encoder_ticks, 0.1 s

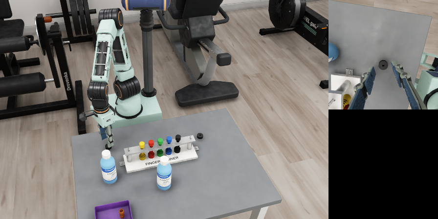R joints -21 -11 -44 127 -9 62 -132, 301 -144 958, 0 0 -100, -92 -40 0, 47. Torso joints 242. Base. Camera 1325 -162 2034, -72 20 -67, 26 97 1
1811,1918,1548,3492,1949,2750,545,47,242,0,0,2048

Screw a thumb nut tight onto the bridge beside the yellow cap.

1811,1919,1547,3493,1949,2748,546,47,242,0,0,2048
